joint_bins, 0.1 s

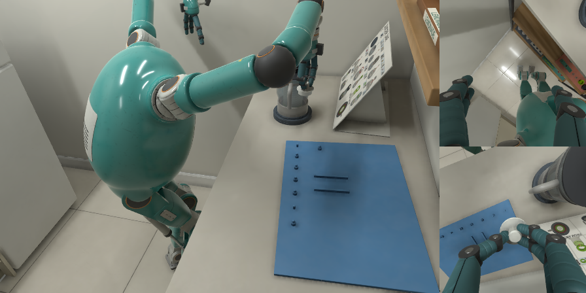R joints 139 85 -95 102 117 -97 10, 461 -283 234, -1 0 -100, 82 58 -1, 10, tips 0 -13 144, 12 15 146, -12 14 146. L joints 153 95 -86 131 -45 101 -19, 287 236 278, 0 0 -100, 0 -100 0, 126, tips 0 75 145, 12 -74 147, -12 -74 147. Torso joints 417. Base. Camera -142 -1112 767, 27 75 -60, 91 -40 -9

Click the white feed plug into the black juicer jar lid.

129 115 131 119 130 127 133 0 128 128 128 128 128 128 128 128 128 128 128 128 128 128 128 128 255 128 128 128 128 128 128 128 128 128 128 128 128 128
